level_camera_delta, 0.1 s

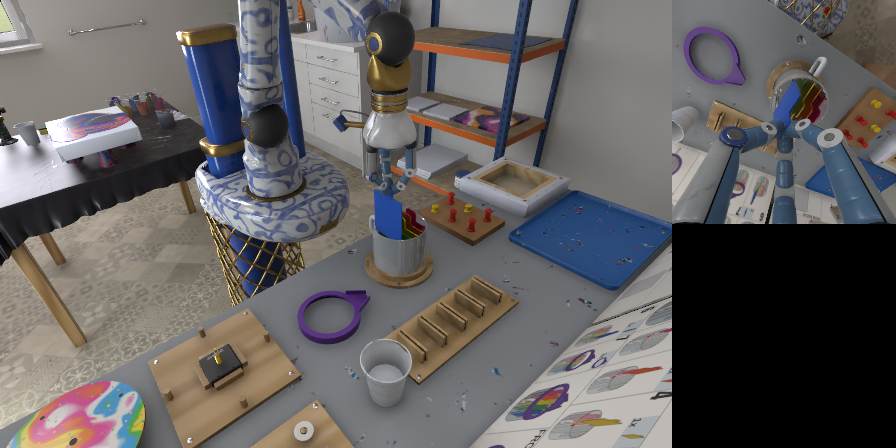R 72 361 637, 0 100 0, 81 0 58, 0, tips 0 -8 146, 5 4 145, -5 4 145. Camera 570, -4 56 82, 100 7 0

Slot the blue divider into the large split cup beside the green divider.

R500526500500500500536t500527481i470481471m531481470
